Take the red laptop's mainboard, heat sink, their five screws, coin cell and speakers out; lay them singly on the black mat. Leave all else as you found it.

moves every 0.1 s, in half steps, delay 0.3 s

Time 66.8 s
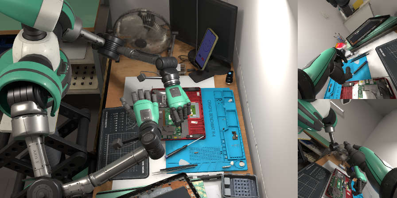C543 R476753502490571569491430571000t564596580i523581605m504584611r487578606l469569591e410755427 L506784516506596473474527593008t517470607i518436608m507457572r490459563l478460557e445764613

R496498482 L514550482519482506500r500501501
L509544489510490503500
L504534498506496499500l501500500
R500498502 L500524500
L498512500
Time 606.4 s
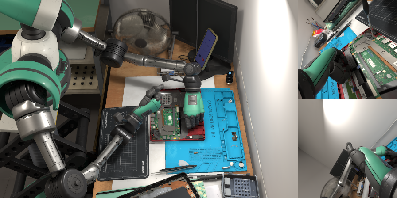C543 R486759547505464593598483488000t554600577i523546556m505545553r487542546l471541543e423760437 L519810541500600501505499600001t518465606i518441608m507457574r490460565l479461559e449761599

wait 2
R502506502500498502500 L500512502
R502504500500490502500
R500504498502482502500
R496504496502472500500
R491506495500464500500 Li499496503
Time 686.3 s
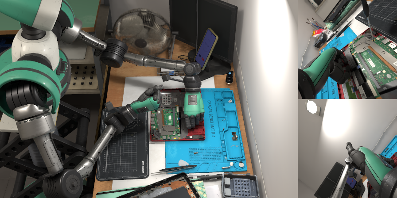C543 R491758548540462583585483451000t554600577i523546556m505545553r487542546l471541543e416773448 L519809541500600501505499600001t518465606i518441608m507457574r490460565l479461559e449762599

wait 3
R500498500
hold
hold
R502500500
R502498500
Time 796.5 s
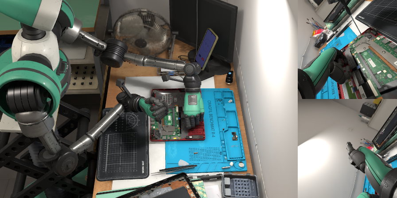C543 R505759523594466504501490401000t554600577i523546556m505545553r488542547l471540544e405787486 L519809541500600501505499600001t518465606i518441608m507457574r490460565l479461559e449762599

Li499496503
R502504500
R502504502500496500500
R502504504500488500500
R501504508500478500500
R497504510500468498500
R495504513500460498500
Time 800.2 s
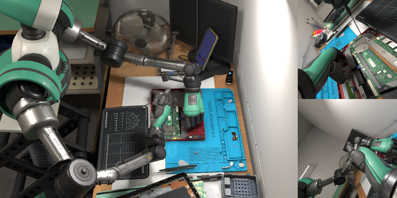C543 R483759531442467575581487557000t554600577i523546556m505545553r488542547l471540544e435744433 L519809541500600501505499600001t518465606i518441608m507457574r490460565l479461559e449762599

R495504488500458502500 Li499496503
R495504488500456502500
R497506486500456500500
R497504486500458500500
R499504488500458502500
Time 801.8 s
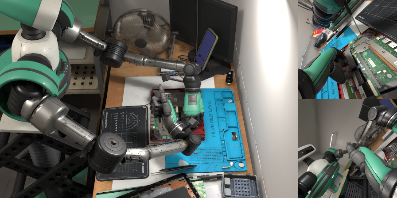C543 R479758523407467517522487597000t554600577i523546556m505545553r488542547l471540544e453744453 L519809541500600501505499600001t518465606i518441608m507457574r490460565l479461559e449762599

R506500516500552502500
R508500519500568502500i500501500m500501500r500501501l500500502
R512498521500582502500
R516498520500588502500i500501499
R520500520500592502500l500501501
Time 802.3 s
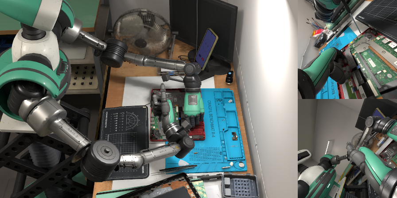C543 R480757526416467543549487586000t554600577i523546556m505545553r488542547l471540544e444744441 L519809541500600501505499600001t518465606i518441608m507457574r490460566l479461559e449762599

R524500518500592502500i501502498m500502498r500502498l500501499
R525500514498590504500m500503498l500502497e419538478
R525500508498586504500e421556498
R525502506498582502500e420578520
R524502502500582502500r499502499e416598547
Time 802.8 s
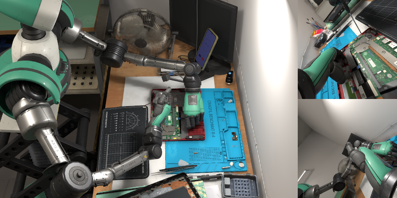C543 R486756533462466586593486535000t554600577i523546556m505544553r488542548l471540545e428747430 L519809541500600501505499600001t518465606i518441608m507457574r490460565l479461559e449762599

R526500497502582502500e417608575
R527500493502586502500e422608600
R529500487502590502500e436600623
R528502483500592504500e452586640
R528504479500594504500e471570652
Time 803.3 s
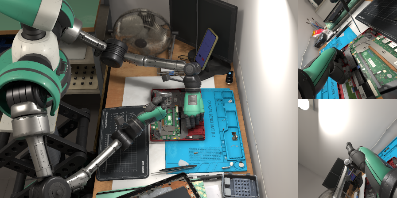C543 R495756534534466587591488460000t554600577i523546556m505545553r487542547l471541543e404771441 L519809541500600501505499600001t518465606i518441608m507457574r490460565l479461559e449762599

R524502478502594504500e491552656
R520502476502592504500e526530640
R514502477502584502500e544514620
R510500479502574502500e548502600
R505502485502558502500e547494572
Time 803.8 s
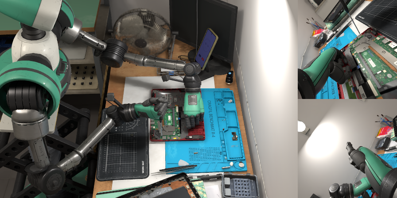C543 R503756527586466537536489407000t554600577i523546556m505545553r487542547l471541543e399787476 L519809541500600501505499600001t518465606i518441608m507457574r490460565l479461559e449762599

R503500490500542502500e541492544
R501502494500522500500e524494522
R502502500500502500500
R500502504502490500500
R500504504502486500500
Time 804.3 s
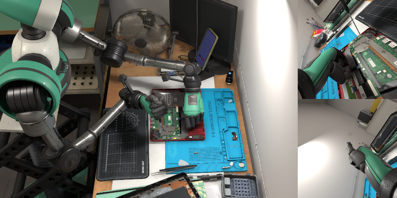C543 R505757521594467490486489402000t554600577i523546556m505545553r487542547l471541543e409786491 L519809541500600501505499600001t518465606i518441608m507457574r490460565l479461559e449762599

R500504504500488500500
hold
hold
hold
R496506498500496500500
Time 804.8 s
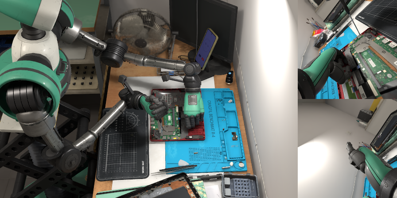C543 R505757522594466497493490401000t554600577i523546556m505545553r487542547l471541543e408786488 L519809541500600501505499600001t518465606i518441608m507457574r490460565l479461559e449762599

R491510495500494500500
R492508497500492500500
R498506498500494500500
R500506502500494500500
R502508502500494500500
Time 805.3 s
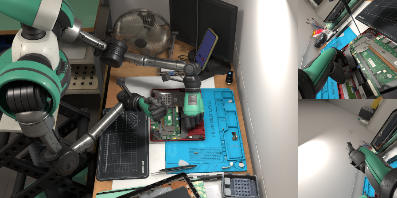C543 R504758522594466500496490401000t554600577i523546556m505545553r487542547l471541543e406787486 L519809541500600501505499600001t518465606i518441608m507457574r490460565l479461559e449762599

R502508502500494500500
R502508500500496500500
hold
hold
R502502500
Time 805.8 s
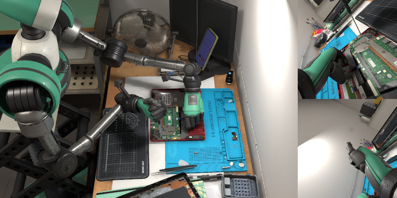C543 R503759522594467505501490401000t554600577i523546556m505545553r487542547l472541544e405787484 L519809541500600501505499600001t518465606i518441608m507457574r490460566l479461559e449762599

R502496498
R502494498500508500500
R500494496500514500500
R500496498500518500500
R500500498500514498500
hold
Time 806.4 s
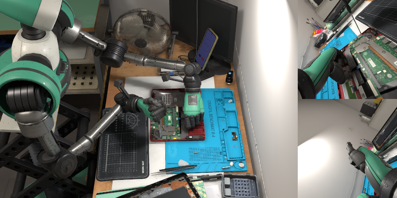C543 R503758522594467504500490401000t554600577i523546556m505545553r487542546l472541543e405787484 L519809541500600501505499600001t518465606i518441608m507457574r490460565l479461559e449762599

R502502500502496500500
R502502500502492500500
R502504502500492500500
R502504502498492500500
R500504502500492502500
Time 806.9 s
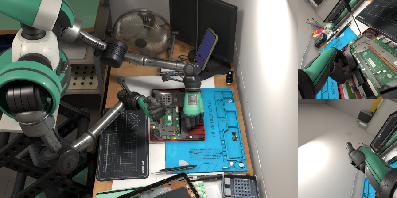C543 R503758522594466497493490401000t554600577i523546556m505545553r487542546l472541543e406787487 L519809541500600501505499600001t518465606i518441608m507457574r490460565l479461559e449762599

R500504502500494502500
R500504502500494500500
R502506502
R502506500500496500500
R502506500500496500500
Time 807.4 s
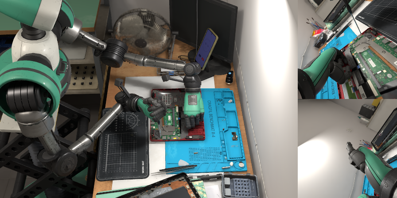C543 R503758522594467502499490401000t554600577i523546556m505545553r487542546l472541544e405787485 L519809541500600501505499600001t518465606i518441608m507457574r490460565l479461559e449762599

hold
hold
R502500500e508500495
R502494500500502500500 Li499497504
R504492498500508498500
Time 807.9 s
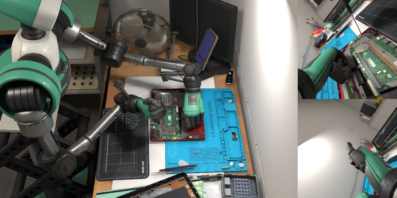C543 R503759523594467506502489401000t554600577i523546556m505545553r487542546l472541544e404787484 L519809541500600501505499600001t518465606i518441608m507457574r490460565l479461559e449762599

R504492498500516498500
R504498498500518500500
R502500498500514500500
R502500498500504500500
R502502500502496500500
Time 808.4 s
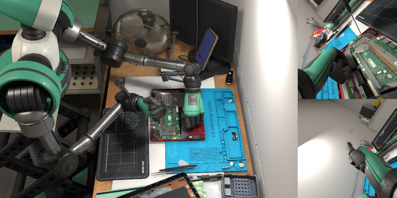C543 R503757522594467499495489401000t554600577i523546556m505545553r487542546l472541543e407787487 L519809541500600501505499600001t518465606i518442608m507457574r490460565l479461559e449762599

R502504502502492500500 Li499496503
R502504504500492500500
R502504502498492500500
R500504502500494500500
R500504502500494500500
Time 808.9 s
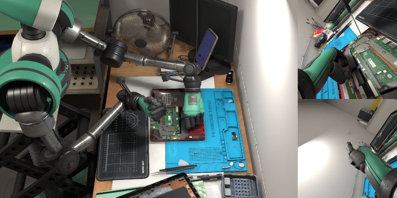C543 R503758522594466497494490401000t554600577i523546556m505545553r487542546l472541543e406787487 L519809541500600501505499600001t518465606i518442608m507457574r490460565l479461559e449762599

R502504502500494500500
R502504500500494502500
R502504500500496502500 L500512502i499495502
hold
hold
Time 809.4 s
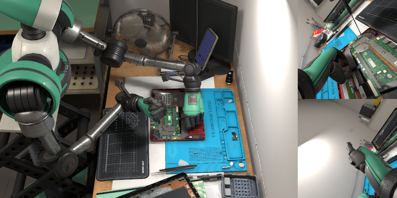C543 R504758523594466504500490401000t554600577i523546556m505545553r487542546l472541543e405787484 L519809541500600501505499600001t518465606i518441608m507457574r490460565l479461559e449762599

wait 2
R502504500
R504504502500498498500 Li499497503
R504504504500492498500 Li499497504
R502504504500482500500
R499504506500472500500
R499504508500464498500
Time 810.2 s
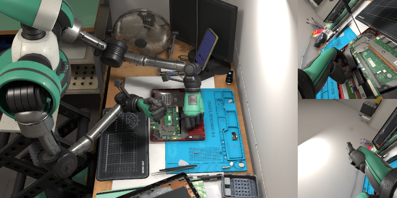C543 R504759523594467506503489401000t554600577i523546556m505545553r487542546l472541544e405787483 L519810541500600501505499600001t518465606i518441607m507456574r490460565l479461559e449762599

R497504510500460498500
R497504512500458498500
R495504513500458498500
R495504511500458498500
R495504511502456498500
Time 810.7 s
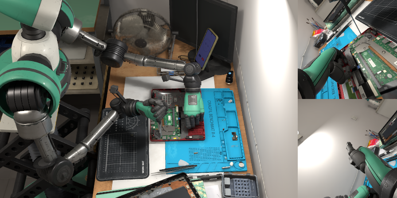C543 R503759526589467531529489405000t554600577i523546556m505545553r487542546l472541544e402785470 L519809541500600501505499600001t518465606i518441608m507457574r490460565l479461559e449762599

R495504511502456498500
R493504509500458500500
R493504509500458500500
R493504507500458500500
R493504507500458498500
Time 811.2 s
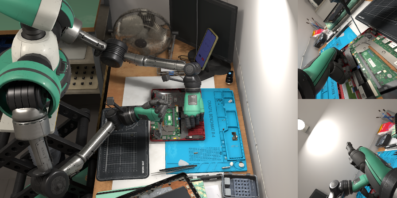C543 R501759530572466561561489422000t554600577i523546556m505545553r487542546l472541544e403779453 L519809541500600501505499600001t518465606i518441608m507457574r490460565l479461559e449762599

R491504507502458498500
R491504507502458500500
R490504505500458500500
R490504503500456500500
R490504503500456500500
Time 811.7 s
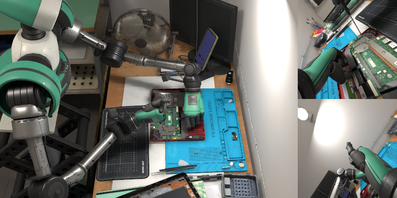C543 R497758533546466582585488448000t554600577i523546556m505545553r487542546l472541543e407770440 L519809541500600501505499600001t518465606i518441608m507457574r490460565l479461559e449762599

R492504503500460500500
R494504501500466500500 Li499496503
R496504500502474500500
R498504500
R500504500500494502500
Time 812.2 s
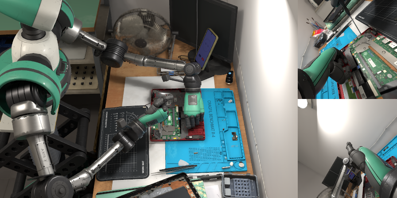C543 R494758534514467593597488481000t554600577i523546556m505545553r487542546l472541543e415758431 L519809541500600501505499600001t518465606i518441608m507457574r490460565l479461559e449762599

hold
hold
R502504500502500500500
hold
hold
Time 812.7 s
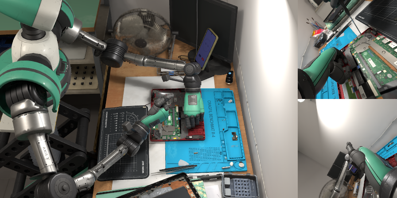C543 R493758534506467594599488490000t554600577i523546556m505545553r487542546l472541544e417756430 L519809541500600501505499600001t518465606i518441608m507457574r490460565l479461559e449762599

R500504500502492500500
R498504500502482500500 Li499495503
R496504498500472500500
R492504499500464500500
R492504497500460500500
R492504497502458500500
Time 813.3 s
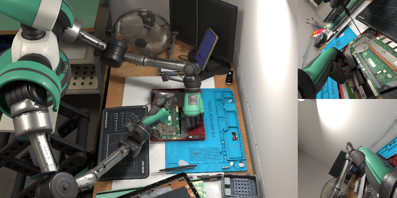C543 R492758534498466594599488498000t554600577i523546556m505545553r487542546l472541543e420753429 L519809541500600501505499600001t518465606i518441608m507456574r490460565l479461559e449762599

R492504497502458500500
R492504497500458500500
R491504495500456500500
R493504495500456500500 Li499496504
R493502493500458500500
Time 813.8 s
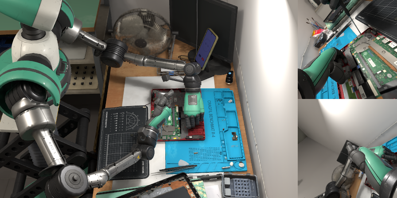C543 R488758533470466589595487528000t554600577i523546556m505545553r487542546l472541543e427747430 L519809541500600501505499600001t518465606i518441608m507456574r490460566l479461559e449762599

R493504493500458500500
R493504493502456500500
R493504493502456500500
R495502492500458500500 Li498496503
R495504492500458500500
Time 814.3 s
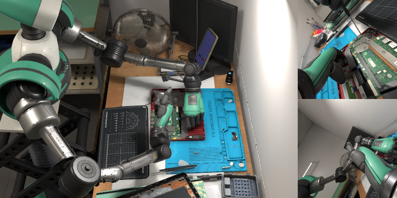C543 R484758531437467571577488563000t554600577i523546556m505545553r487542547l472541544e439744436 L519809541500600501505499600001t518465606i518441608m507456574r490460565l479461559e449762599

R497504490502458502500
R497502490502458502500
R497502490500458500500
R497504490500458500500
R499504492502464500500
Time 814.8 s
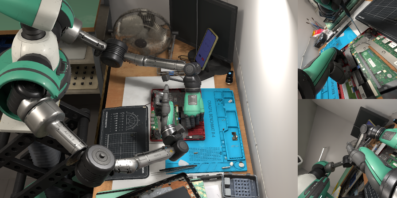C543 R482758527416467544550488586000t554600577i523546556m505545553r487542546l472541544e448744446 L519809541500600501505499600001t518465606i518441608m507457574r490460565l479461559e449762599

R499502494502474500500
R502502496500486502500
R502502498500494502500
hold
hold
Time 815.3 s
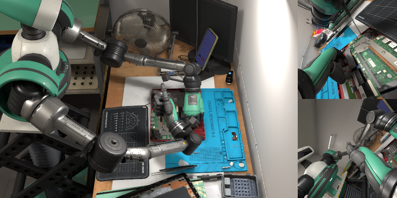C543 R481758524407468519524488596000t554600577i523546556m505545553r487542546l472541544e454744455 L519809541500600501505499600001t518465606i518441608m507457574r490460565l479461559e449762599

R502494500
R500490500
R500490502502508500500
R501496506502520500500
R501500510502538500500
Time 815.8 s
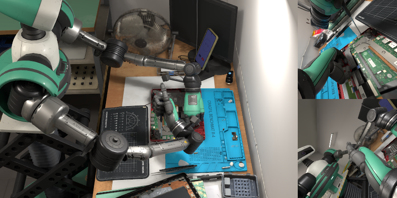C543 R481758524407468518522488597000t554600577i523546556m505545553r487542546l472541543e455744456 L519809541500600501505499600001t518465606i518441608m507456574r490460566l479461559e449762599

R503502512500554500500
R506500516500570498500
R510500517500582498500
R514500519500590500500
R518500518500592500500
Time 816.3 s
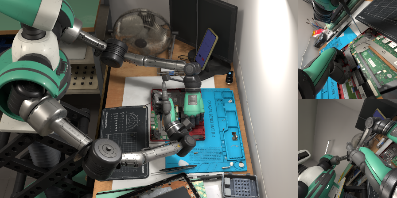C543 R481757527416468543549487586000t554600577i523546556m505545553r487542546l472541543e445744442 L519809541500600501505499600001t518465606i518441608m507457574r490460565l479461559e449762599

R520500516498592500500
R521500514498592502500e417540476
R523502510498588502500
R525502508498582502500
R526500503500580502500
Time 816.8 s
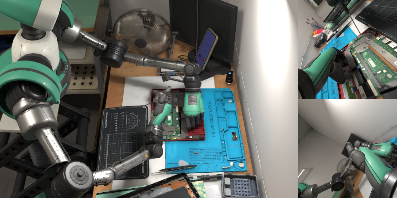C543 R486756533462468587592485535000t554600577i523546556m505545553r487542546l472541543e428747430 L519809541500600501505499600001t518465606i518441608m507457574r490460565l479461559e449762599

R526500497502582502500e408614582
R529500491502586502500e414610607
R531502485500590504500e431598630
R530502481500592504500
R526504479500594504500
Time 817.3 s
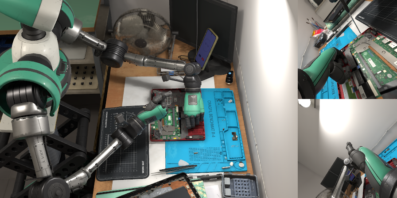C543 R495756535535468588590486459000t554600577i523546556m505545553r487542546l472541543e403773443 L519809541500600501505499600001t518465606i518441608m507456574r490460565l479461559e449762599

R524504478502594504500e497546651
R520502476502592504500e541524627
R516500476502584502500e564508600
R510500479500574502500e556500593
R506502483500558502500e536496581
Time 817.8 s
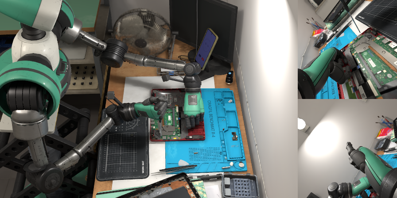C543 R504757528588470537535487407000t554600577i523546556m505545553r487542546l472541543e399787477 L519809541500600501505499600001t518465606i518441608m507456574r490460565l479461559e449762599

R503500490502540502500
R501502494502520500500
R502502500500502500500
R502504502500492500500
R501504506500486500500
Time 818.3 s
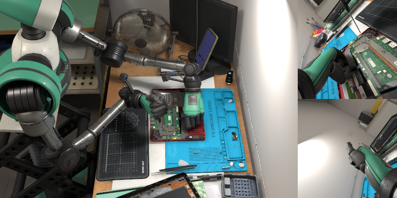C543 R505757522595470490486488402000t554600577i523546556m505545553r487542546l472541543e407786493 L519809541500600501505499600001t518465606i518441608m507456574r490460565l479461559e449762599

R501504506500488500500 Li499496503
hold
hold
hold
R500504500500496500500
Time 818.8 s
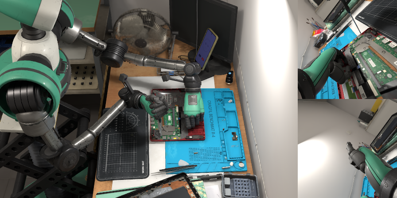C543 R505758523595470497493488401000t554600577i523546556m505545553r487542546l472541543e406787490 L519809541500600501505499600001t518465606i518441608m507456574r490460566l479461559e449762599

R500506498500494500500
R500506498500492500500
R500504500500492500500
R500504502500494500500
R502504502500496500500
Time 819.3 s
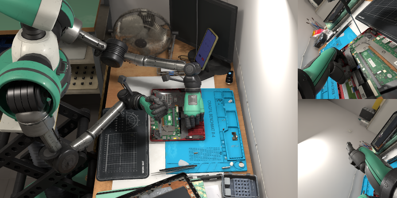C543 R505759523595470499495488401000t554600577i523546556m505545553r487542546l472541543e406787489 L519809541500600501505499600001t518465606i518441608m507456574r490460566l479461559e449762599

R502504502500496500500
R502506502500494500500
hold
hold
hold
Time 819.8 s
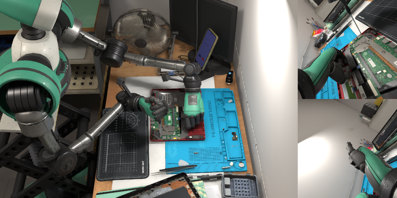C543 R505759524595470504500488401000t554600577i523546556m505545553r487542546l472541544e405787487 L519809541500600501505499600001t518465606i518441608m507456574r490460566l479461559e449762599

R500498500
R502494498500502500500
R504492498500508500500 Li499497503
R504492498500514498500 Li499497504
R504496498500518498500
